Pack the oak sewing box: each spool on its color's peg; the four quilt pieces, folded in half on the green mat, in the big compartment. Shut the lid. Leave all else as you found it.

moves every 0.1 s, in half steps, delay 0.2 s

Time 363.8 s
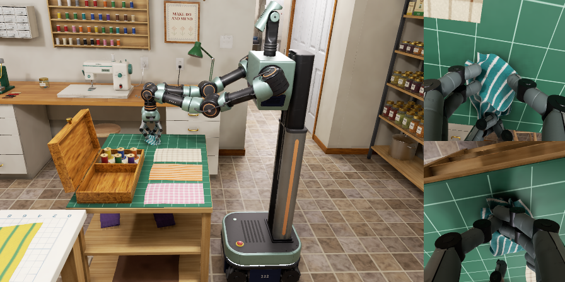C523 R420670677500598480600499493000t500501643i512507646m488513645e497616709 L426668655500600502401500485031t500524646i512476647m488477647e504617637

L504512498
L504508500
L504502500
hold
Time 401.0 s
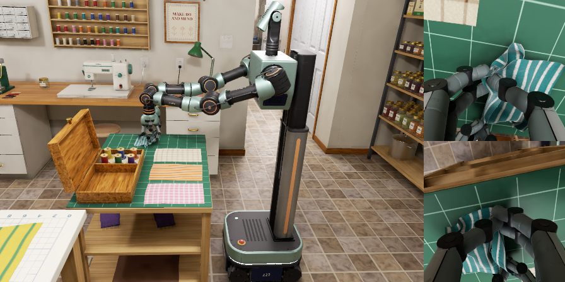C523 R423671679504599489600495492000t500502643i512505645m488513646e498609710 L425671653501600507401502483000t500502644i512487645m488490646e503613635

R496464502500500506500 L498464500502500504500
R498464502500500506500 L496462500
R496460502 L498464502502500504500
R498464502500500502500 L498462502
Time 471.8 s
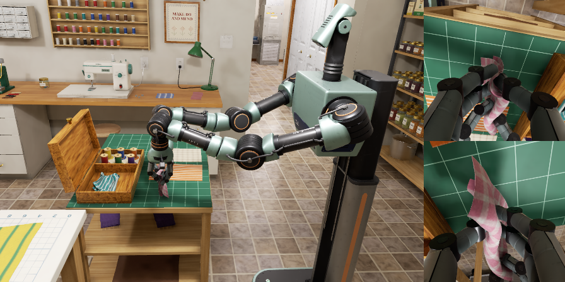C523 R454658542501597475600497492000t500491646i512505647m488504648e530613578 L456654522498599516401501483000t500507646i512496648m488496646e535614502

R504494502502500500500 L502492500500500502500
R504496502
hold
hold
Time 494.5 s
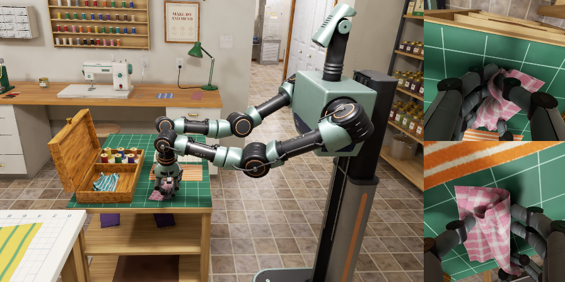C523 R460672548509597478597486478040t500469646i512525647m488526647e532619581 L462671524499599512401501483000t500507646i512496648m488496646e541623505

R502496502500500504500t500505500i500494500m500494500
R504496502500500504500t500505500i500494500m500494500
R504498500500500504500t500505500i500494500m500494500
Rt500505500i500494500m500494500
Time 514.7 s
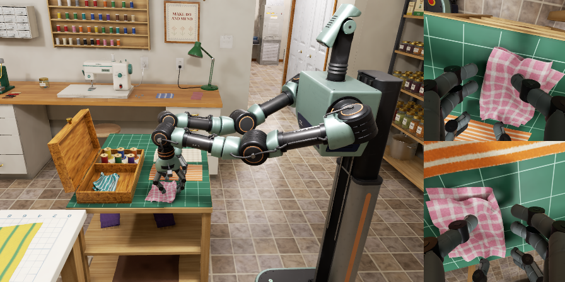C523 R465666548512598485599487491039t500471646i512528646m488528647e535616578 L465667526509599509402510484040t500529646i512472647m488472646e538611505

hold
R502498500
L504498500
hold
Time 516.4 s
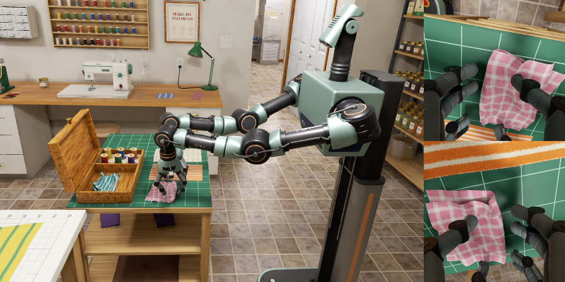C523 R466668548508599489599492493039t500471646i512528646m488528647e538615578 L465669525506600507401507485040t500529646i512472647m488472646e541611505

R510514501507494509500 L512512499494502506500
R508510501508494507500 L510510499496502504500
L508504501498502504500
R504500500502500502500 L506502500
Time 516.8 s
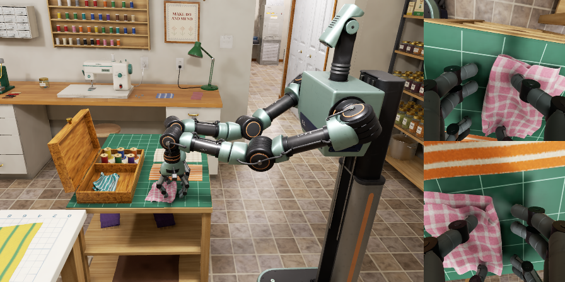C523 R467672548502600495600498497039t500471646i512528646m488528646e542621575 L467672525501600503401501486040t500529646i512472647m488472646e545619508

hold
L502498500
hold
hold
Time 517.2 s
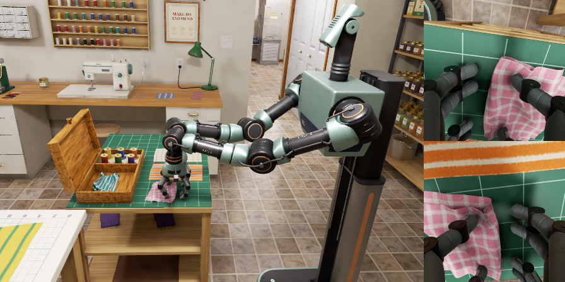C523 R467673548500600497600500498039t500471646i512528646m488528647e543622574 L468673525499600502401500487040t500529646i512472647m488472646e547621509

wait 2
R504500502 L504500500
L504502500
R502502500
L502500500
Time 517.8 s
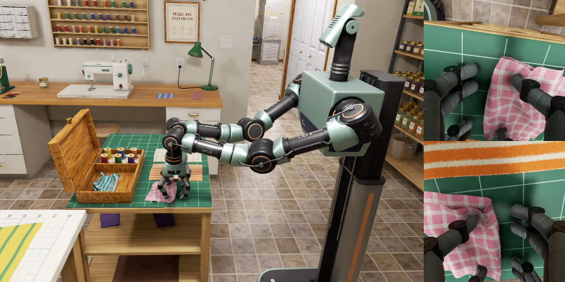C523 R467673549500600497600500498039t500471646i512528646m488528646e543622574 L468673525500600502401500487040t500529646i512472647m488472646e547621509

R502500500 L502502500
hold
L504498498
hold
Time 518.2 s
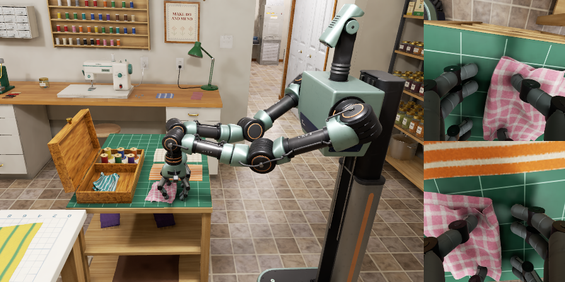C523 R467673548500600497600500498039t500471646i512528646m488528646e543622574 L468674525499600502401500487039t500529646i512472647m488472646e546620508

hold
R502498500t500502500i500499500m500499500 L500498500t500498500i500502500m500501500
R498498500t500506500i500495500m500495500 L498498500t500495500i500505500m500505500
R496498500 L496498500t500495500
R496498500t500506500i500495500m500495500 L496498498t500495500i500505500m500505500
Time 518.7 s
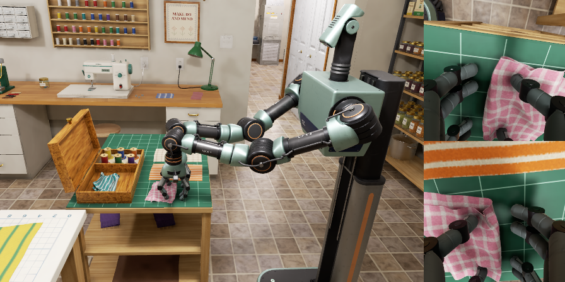C523 R467673548500600497600500498038t500472646i512527646m488527646e543622574 L467674525500600502401500487038t500528646i512473647m488473646e546620508

R496498500t500506500i500495500m500495500 L496498498t500495500i500505500m500505500
R496496502t500505500i500495500m500495500 L496498498t500495500i500505500m500504500
R496498502t500506500i500495500m500495500 L496498500t500495500i500505500m500505500
R496498500t500505500i500495500m500495500 L496498500t500495500i500505500m500504500
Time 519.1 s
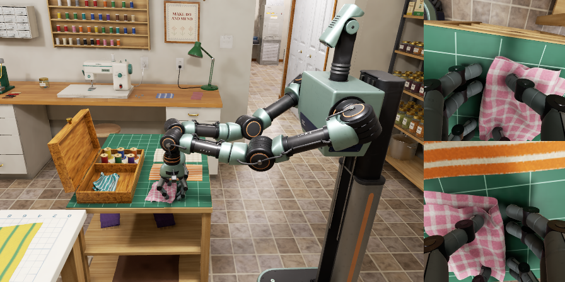C523 R465673548500600497600500498024t500480646i512521646m488521646e542620575 L466674525500600502401500487026t500521645i512478647m488479646e545618508

R498498500t500505500i500495500m500495500 L498498500t500495500i500505500m500504500
R498498500t500505500i500495500m500495500 L498498498t500495500i500505500m500505500
R496498500t500505500i500495500m500495500 L496498498t500495500i500505500
R496496500t500505500i500495500m500495500 L496498500t500495500i500506500m500505500
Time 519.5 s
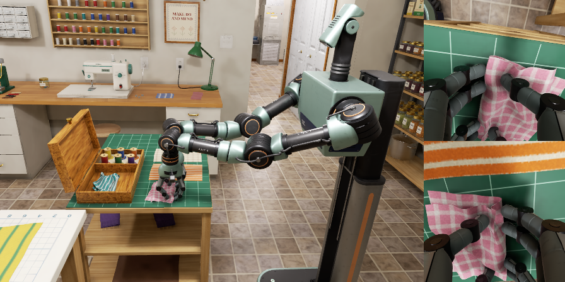C523 R464674548500600497600500498012t500486646i512515647m488515647e540618575 L465674525500600502401500487015t500515645i512483647m488484646e543615507

R496496500t500505500i500495500m500495500 L496498500t500495500i500506500m500505500
R496498500t500505500i500495500m500495500 L498500500t500495500i500506500m500505500
Rt500506500i500495500m500495500 Lt500495500i500506500m500505500
Rt500506500i500495500m500494500 L502500498t500495500i500506499m500505500
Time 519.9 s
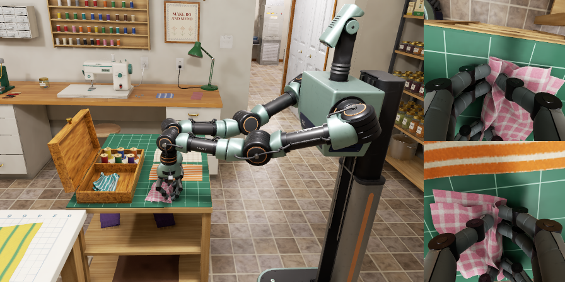C523 R463673548500600497600500498001t500492646i512510647m488510647e539615576 L463674525500600502401500487004t500509646i512488647m488489647e542612506

Rt500506499i500494499m500493499 Lt500495500i500507499m500505500
Rt500502499i500493499m500491499 Lt500495499i500507499m500506499
Rt500504498i500494499m500495498 Lt500495499i500507499m500507499
Rt500510496i500493497m500491496 Lt500498499i500503499m500507499
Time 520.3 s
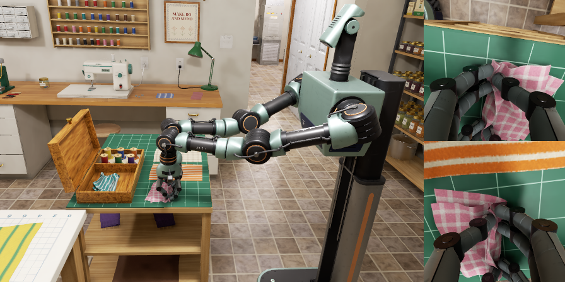C523 R462673548500600497600500498000t500493647i512508648m488509649e538614576 L463674525500600502401500487000t500506646i512491648m488492648e541611506

Rt500516493i500490495m500488494 Lt500495498i500506498m500504498
Rt500519491i500487493m500485493 Lt500490495i500510496m500508496
Lt500485492i500513494m500511494
Lt500484492i500514494m500512494
Rm500487494 Li500514494
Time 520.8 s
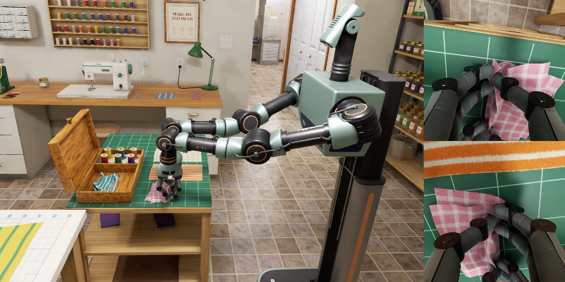C523 R462673548500600497600500498000t500494647i512507648m488507648e538614576 L463674525500600502401500487000t500505646i512493648m488494647e541611506

hold
R504500502 L504500500
R504498502 L504498500
R502494502 L504494500
R502490502 L504488500500500502500
R502484502498498502500 L504484500
R502480500 L502480500
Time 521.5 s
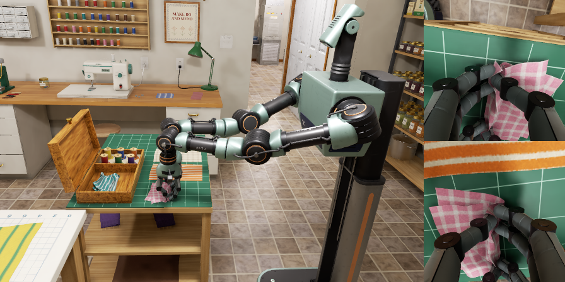C523 R462673548500600497600500498000t500495647i512507648m488507647e538614576 L463673525500600502401500487000t500504646i512493648m488494647e541611506

R502480498 L502478500498500502500
R500480498500500502500 L502480498
R500480500 L502482498500500502500
R498480500500498504500 L498480498
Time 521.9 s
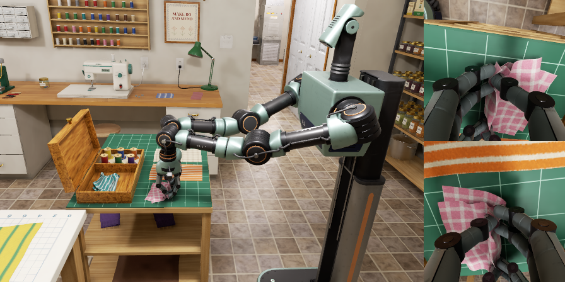C523 R462670548499600496600501499000t500495647i512507648m488507647e538614576 L462670525498600502401499487000t500504646i512493648m488494647e541612507

R498482500498498504500 L500482500502500504500
R500484500498500504500 L500482500
R498482500 L500484500502500504500
R496482500498500504500 L496480498
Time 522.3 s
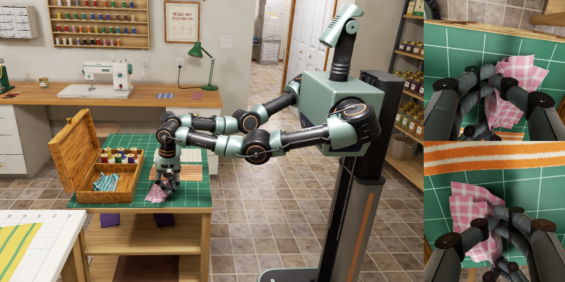C523 R461666548497600495600503500000t500495647i512507648m488507647e538614575 L461666525497600502401497487000t500504646i512493648m488494647e542612507

R496482500 L496482498502500504500
R496484500498500504500 L496482498
R496482500 L498484500500500504500
R496482502500500504500 L496484500500500504500
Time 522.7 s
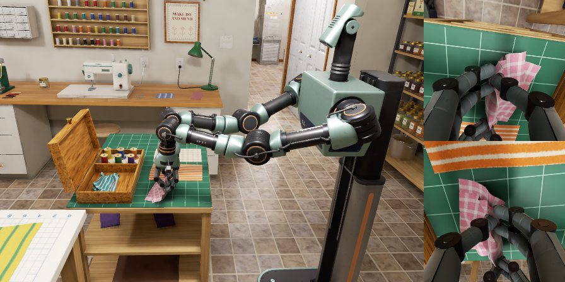C523 R459663548495600494600505500000t500495647i512507648m488507647e538614576 L460663524494600503401495486000t500504646i512493648m488494647e542612507

R496482502500500504500 L496484500502500504500
R496484500498500504500 L494482498502500504500
R496484500 L496484498502500504500
R496486502498500502500 L498486500
